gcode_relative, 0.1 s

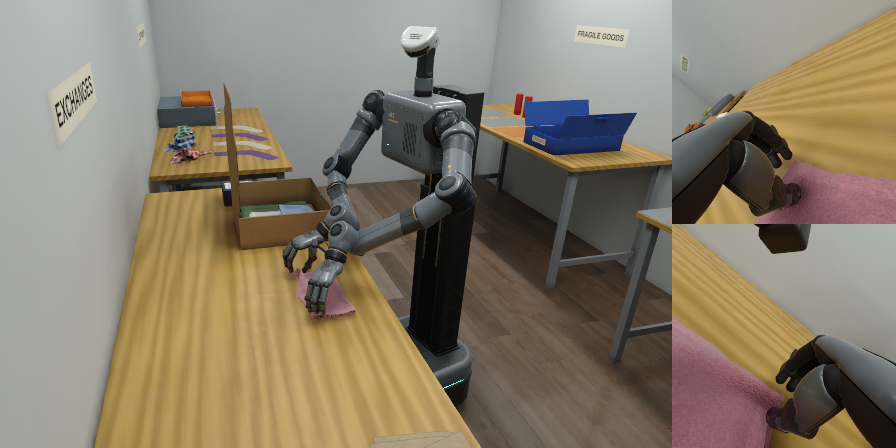R 580 81 32, 28 -4 -96, 94 -19 28, 31, tips 17 23 124, 26 70 125, 6 70 125, -15 70 121. L 628 311 33, 17 13 -98, -79 -58 -21, 30, tips 17 -23 123, 26 -70 124, 6 -70 125, -15 -70 121. Base. Camera 1207 1431 860, -45 -79 -41, -87 49 1

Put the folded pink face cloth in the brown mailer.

T1 G91 G1 X7.7 Y-2.8 Z7.9 A0.0 B1.8 C1.0 S34.5
T1 M100 (thumb) 0.0 -3.0 0.1
T1 M100 (index) 0.2 2.6 0.1
T1 M100 (middle) 0.0 2.8 0.1
T1 M100 (ring) 0.5 3.0 0.0
T2 G91 G1 X6.6 Y2.5 Z7.5 A-1.4 B1.6 C-2.0 S34.3
T2 M100 (thumb) 0.0 2.9 0.3
T2 M100 (index) 0.5 -3.0 0.0
T2 M100 (middle) 0.0 -2.8 0.1
T2 M100 (ring) -0.3 -2.8 0.0
